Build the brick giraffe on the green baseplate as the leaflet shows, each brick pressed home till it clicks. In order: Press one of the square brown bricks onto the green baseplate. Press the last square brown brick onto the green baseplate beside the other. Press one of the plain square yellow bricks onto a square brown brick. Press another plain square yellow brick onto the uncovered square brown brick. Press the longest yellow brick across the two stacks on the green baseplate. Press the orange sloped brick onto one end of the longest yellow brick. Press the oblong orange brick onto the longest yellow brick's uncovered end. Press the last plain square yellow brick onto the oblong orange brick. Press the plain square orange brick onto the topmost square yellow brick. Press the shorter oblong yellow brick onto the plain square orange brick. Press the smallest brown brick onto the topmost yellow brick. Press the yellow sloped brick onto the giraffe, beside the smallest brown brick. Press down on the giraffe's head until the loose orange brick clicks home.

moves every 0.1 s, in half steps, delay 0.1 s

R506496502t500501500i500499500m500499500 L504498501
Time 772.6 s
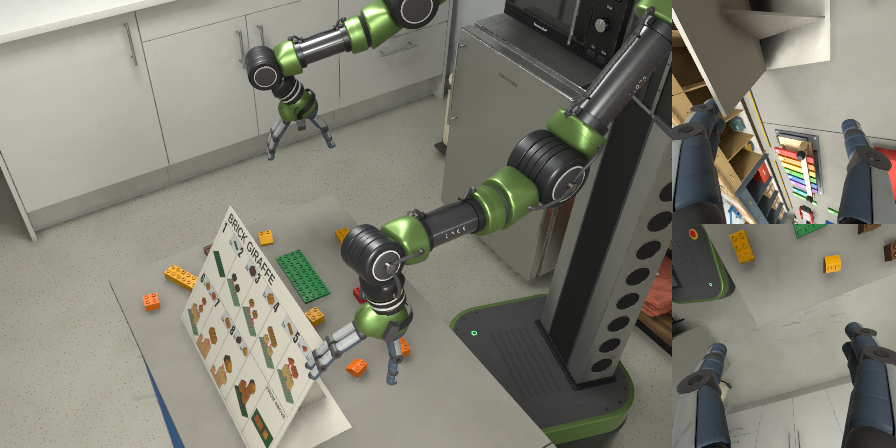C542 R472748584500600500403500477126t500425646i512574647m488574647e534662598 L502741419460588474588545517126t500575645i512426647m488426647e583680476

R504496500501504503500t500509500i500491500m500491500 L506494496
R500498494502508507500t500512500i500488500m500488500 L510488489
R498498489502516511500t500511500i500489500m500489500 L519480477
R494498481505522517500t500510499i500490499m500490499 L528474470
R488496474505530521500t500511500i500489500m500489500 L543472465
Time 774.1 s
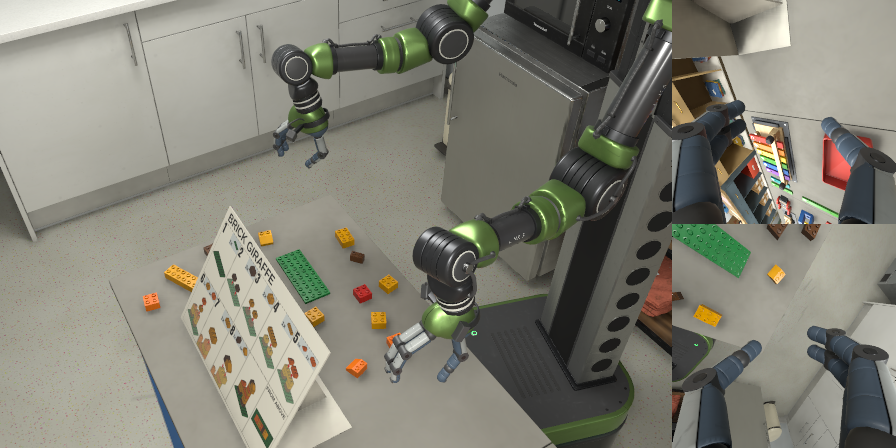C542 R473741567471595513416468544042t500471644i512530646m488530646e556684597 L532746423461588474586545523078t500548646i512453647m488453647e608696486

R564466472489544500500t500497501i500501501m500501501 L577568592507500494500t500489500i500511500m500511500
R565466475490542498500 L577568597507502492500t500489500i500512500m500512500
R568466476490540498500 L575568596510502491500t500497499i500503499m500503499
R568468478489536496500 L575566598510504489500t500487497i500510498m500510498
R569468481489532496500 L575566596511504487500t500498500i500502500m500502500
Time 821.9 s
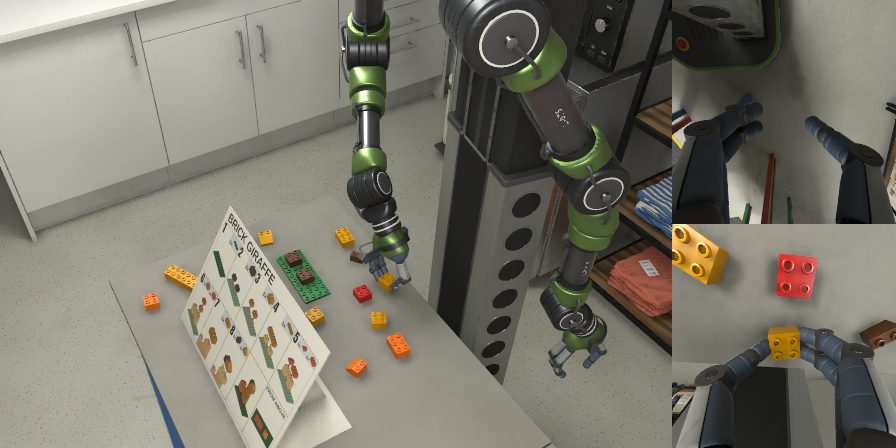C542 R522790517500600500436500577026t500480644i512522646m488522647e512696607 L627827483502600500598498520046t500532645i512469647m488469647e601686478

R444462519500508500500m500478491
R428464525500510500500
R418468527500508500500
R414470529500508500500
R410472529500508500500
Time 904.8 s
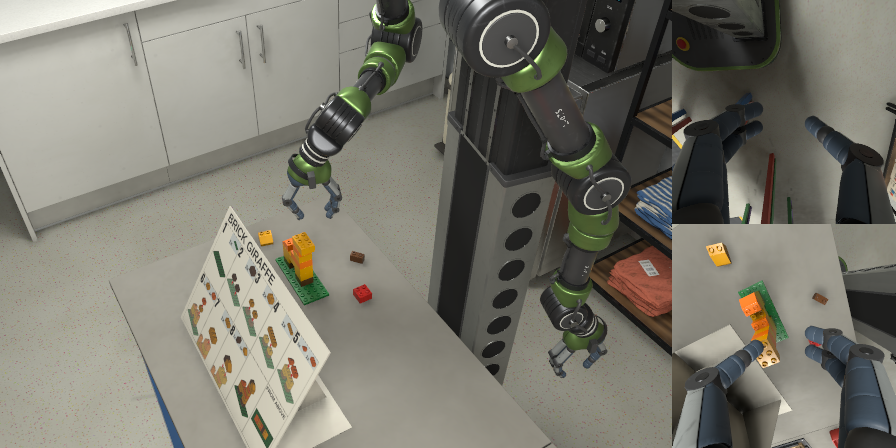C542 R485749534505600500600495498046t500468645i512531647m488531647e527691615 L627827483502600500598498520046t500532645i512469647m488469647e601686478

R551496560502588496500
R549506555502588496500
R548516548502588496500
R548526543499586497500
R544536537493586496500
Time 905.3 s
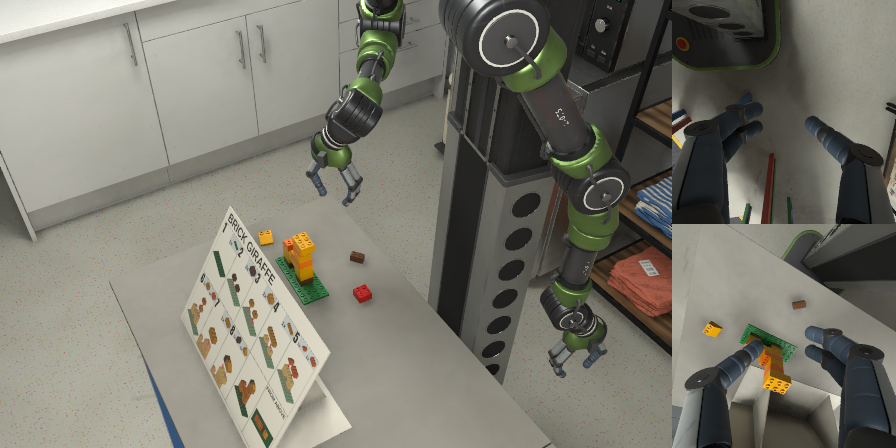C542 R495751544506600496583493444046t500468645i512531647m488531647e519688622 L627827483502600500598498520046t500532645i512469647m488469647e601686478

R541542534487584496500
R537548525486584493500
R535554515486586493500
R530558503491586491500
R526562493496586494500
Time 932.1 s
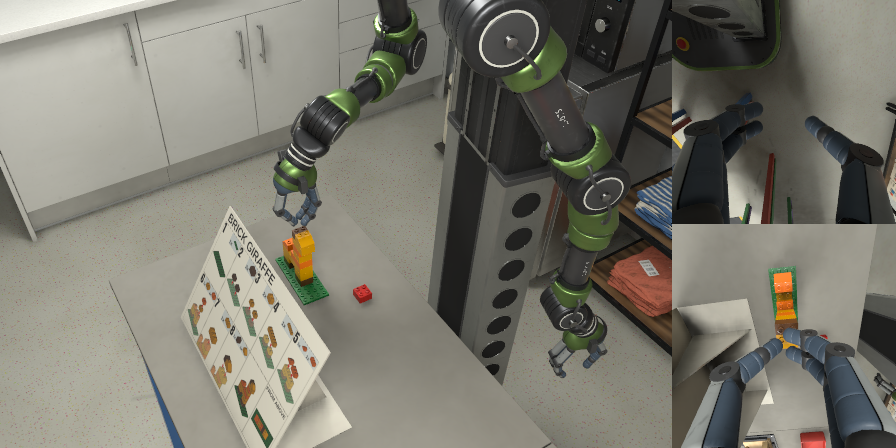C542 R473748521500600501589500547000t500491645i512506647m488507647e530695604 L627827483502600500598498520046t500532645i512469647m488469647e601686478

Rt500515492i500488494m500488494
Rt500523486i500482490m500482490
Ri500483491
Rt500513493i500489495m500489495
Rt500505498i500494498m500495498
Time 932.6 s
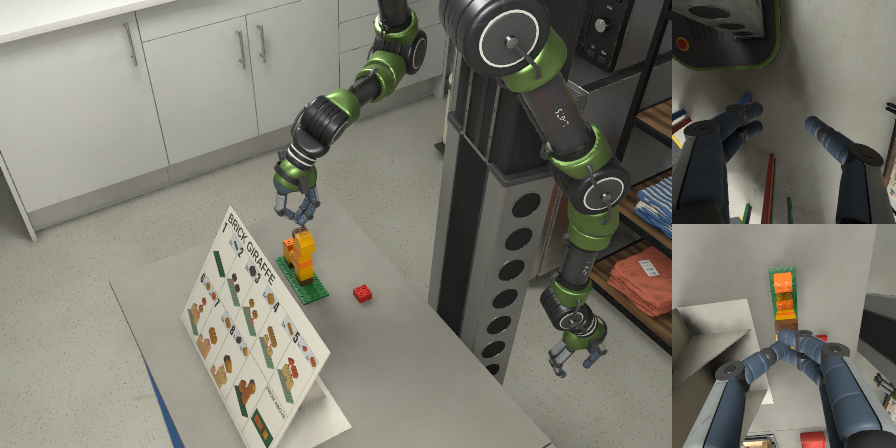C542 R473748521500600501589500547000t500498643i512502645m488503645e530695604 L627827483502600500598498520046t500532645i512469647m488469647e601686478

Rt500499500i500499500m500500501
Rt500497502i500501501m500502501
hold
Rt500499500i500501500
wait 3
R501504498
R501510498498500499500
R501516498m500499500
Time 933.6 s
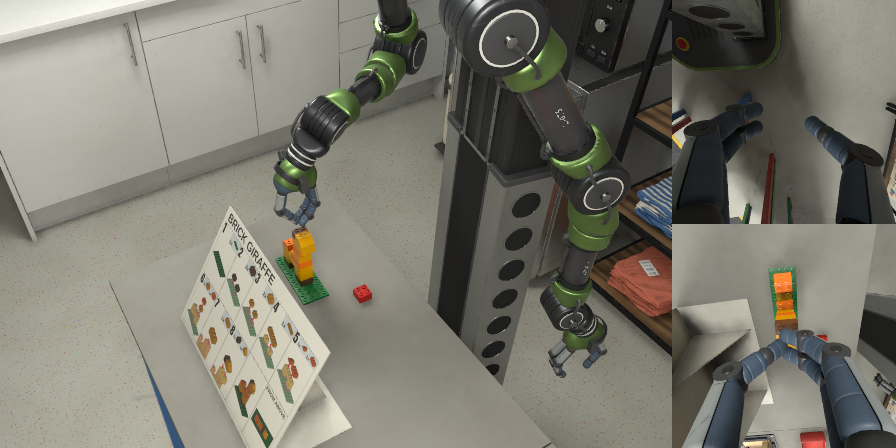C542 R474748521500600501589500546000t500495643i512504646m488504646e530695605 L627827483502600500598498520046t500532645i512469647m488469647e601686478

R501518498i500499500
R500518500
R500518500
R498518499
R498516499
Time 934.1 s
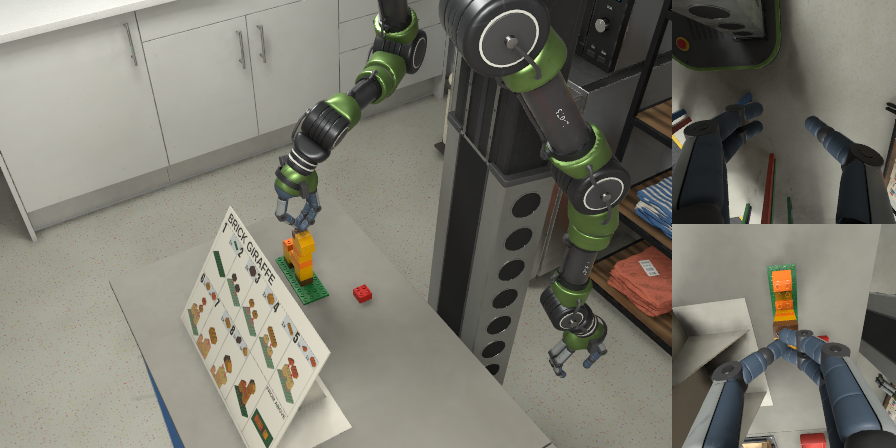C542 R474752521500600500589500547000t500495644i512503646m488504646e530695605 L627827483502600500598498520046t500532645i512469647m488469647e601686478

R499516502
R503516504
R505516504t500501501
R506518505t500509496i500493496m500493496
R505522507t500517491i500485492m500485492
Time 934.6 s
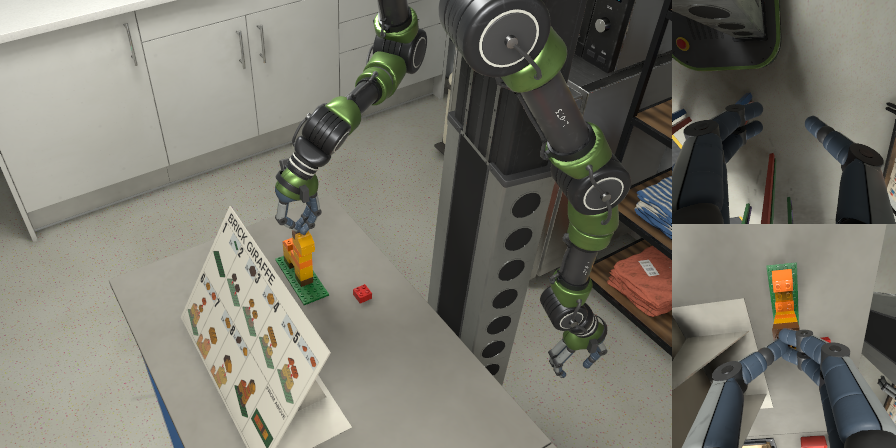C542 R474754521499600499589501546000t500497643i512503646m488503646e530695605 L627827483502600500598498520046t500532645i512469647m488469647e601686478

R505528507t500521487i500482490m500482490
R503528508t500519489
R503528508t500515492i500488494m500489494
R501528507t500511495i500492497m500493497
Rt500512494i500492497m500492497
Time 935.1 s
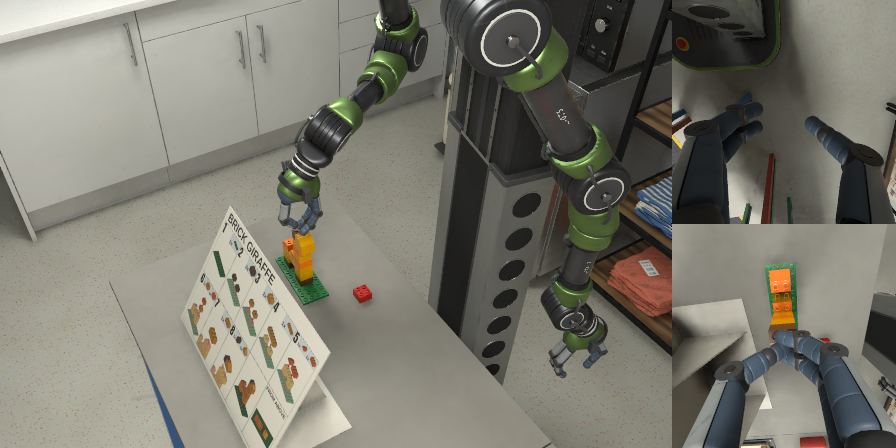C542 R475755521499600499588501547000t500499641i512499643m488499643e530694606 L627827483502600500598498520046t500532645i512469647m488469647e601686478

Rt500513494i500491497m500492497
Rt500514493i500491496
Ri500490496m500491496
Rt500515491m500490495
Rt500516491i500489495
Ri500488495m500489495
R499524506t500517490i500488494
R500518504i500487494m500488494
R499512502t500518489
R497506501t500519489m500487494
R496500498m500487493
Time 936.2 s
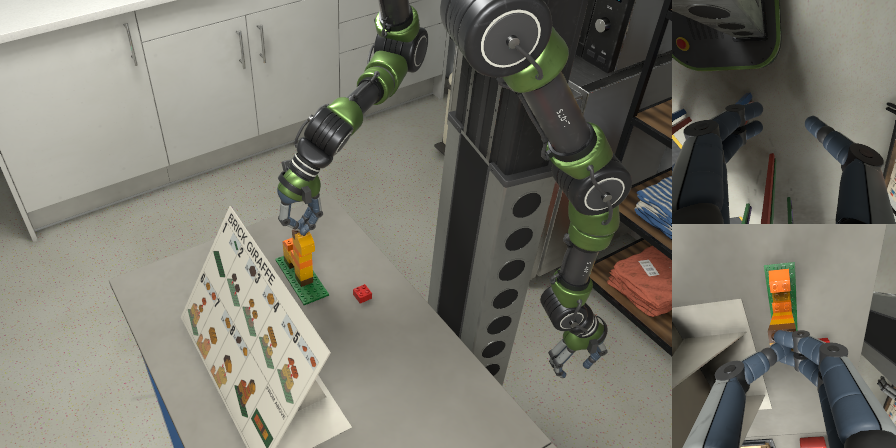C542 R475755521500600499589500546000t500500641i512499643m488499643e530695606 L627827483502600500598498520046t500532645i512469647m488469647e601686478

R496494498t500515491i500489494m500489494
R498488499t500511494i500491496m500492496
R498480499t500507497i500494497m500495497
R500470500t500503498i500498498m500498498
R499460502t500489501i500511501m500511501
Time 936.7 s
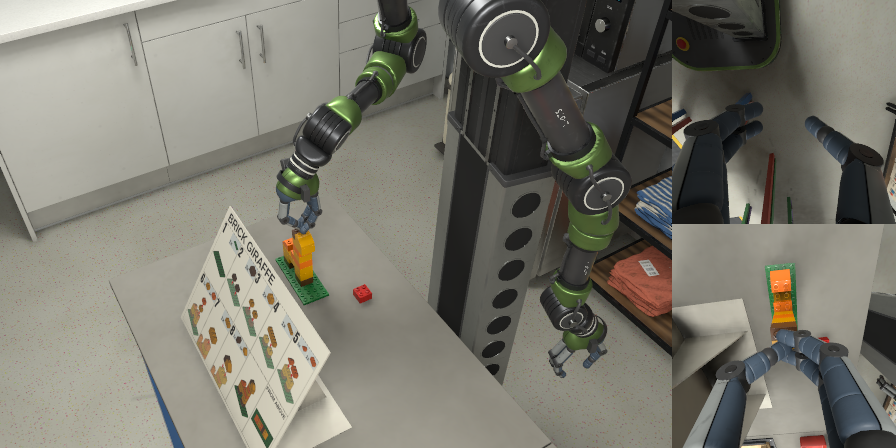C542 R474752521500600500589500546000t500499642i512501645m488502645e530695606 L627827483502600500598498520046t500532645i512469647m488469647e602686478

R508458511t500475503i500520502m500525502
R523464529t500470503i500525502m500523502
R544472551t500475503i500524502m500523502
R564476569t500487501
R574478581i500508500m500507500
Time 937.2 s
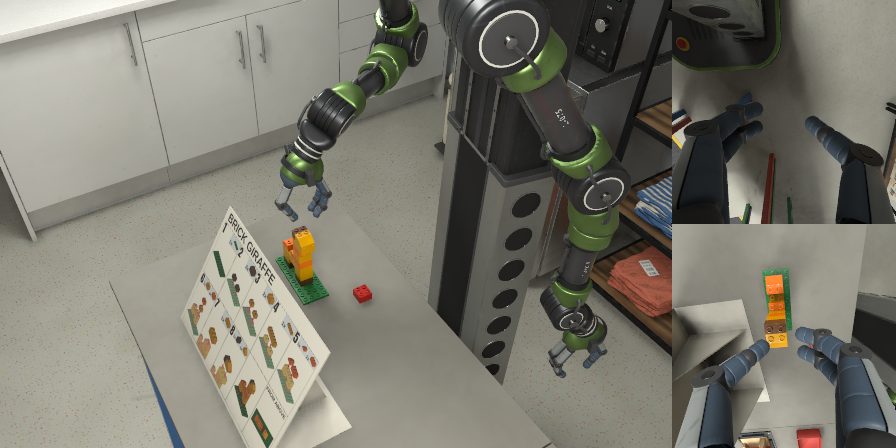C542 R481744528500600500589500546044t500468645i512529647m488529647e531690615 L627827483502600500598498520046t500532645i512469647m488469647e601686478

R576478586t500499500
R564476583
R548472575t500501500i500499500
R530472562
R518474549
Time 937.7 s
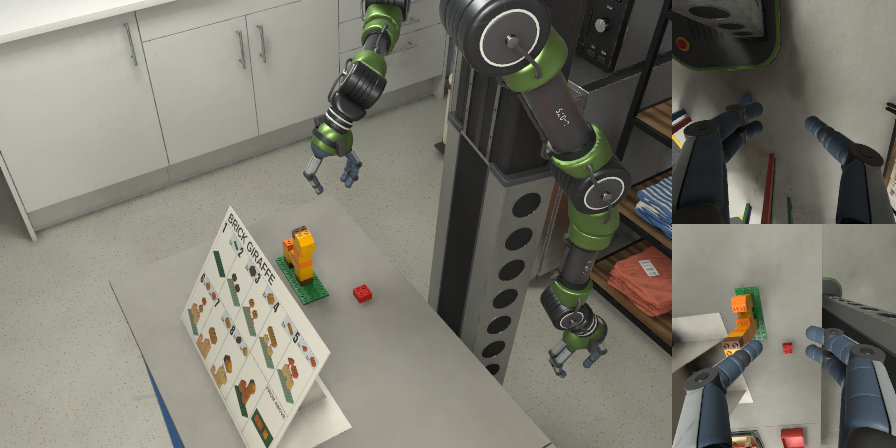C542 R493739544500600499588500547047t500467645i512532647m488532647e519674638 L627827483502600500598498520046t500532645i512469647m488469647e601686478

R509480531
R505490516
hold
R500500500
hold
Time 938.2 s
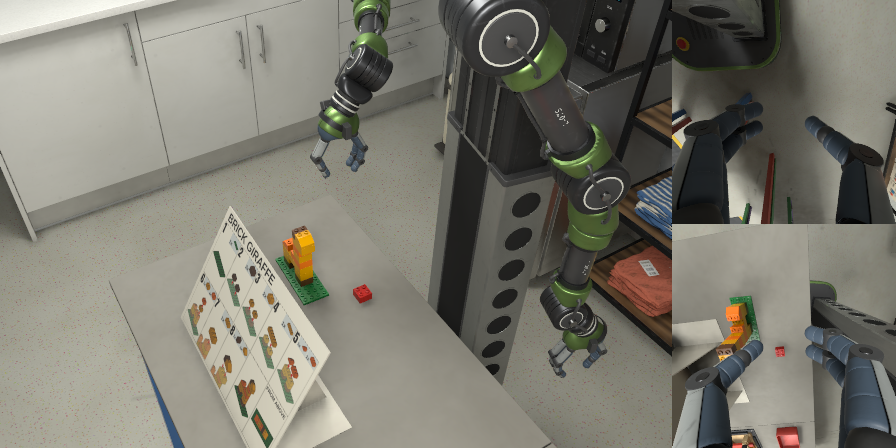C542 R495736549500600499589500547046t500468645i512531647m488532647e515669643 L627827483502600500598498520046t500532645i512469647m488469647e601686478

hold
hold
hold
hold
hold
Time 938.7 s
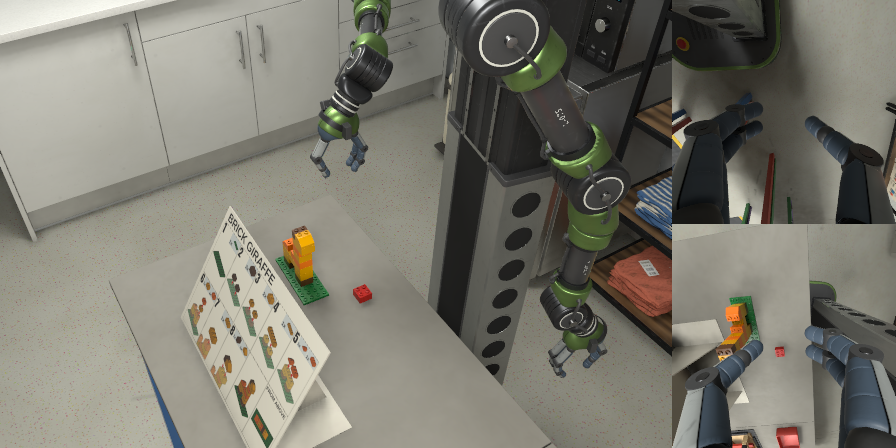C542 R495736549500600500589500547046t500468645i512531647m488532647e516669643 L627827483502600500598498520046t500532645i512469647m488469647e601686478

hold
hold
hold
hold
hold
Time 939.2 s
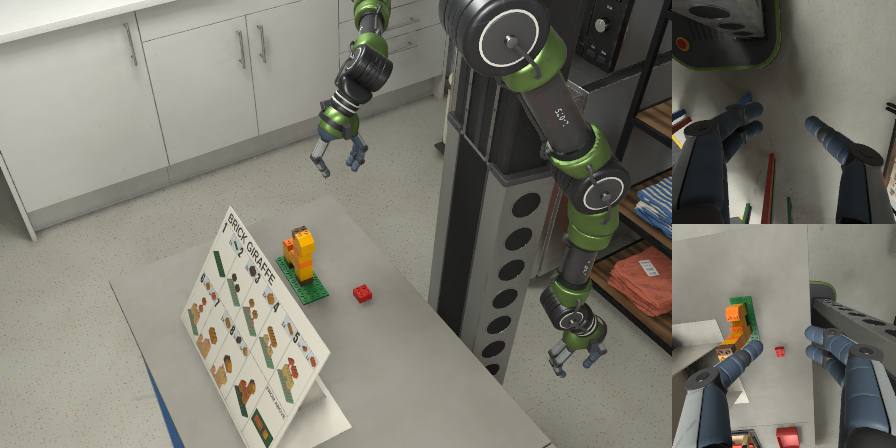C542 R495736549500600500589500547046t500468645i512531647m488532647e516669643 L627827483502600500598498520046t500532645i512469647m488469647e601686478

done
